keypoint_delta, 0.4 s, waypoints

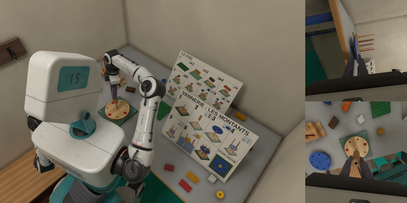R -220 862 765, -12 99 -5, 35 0 -94, 30. L -513 1006 866, 75 6 66, 4 -100 3, 15. Base. Camera 1812, 0 77 64, 100 0 0

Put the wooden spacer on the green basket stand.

R500561500502499494498500505 L500500500 B500500500
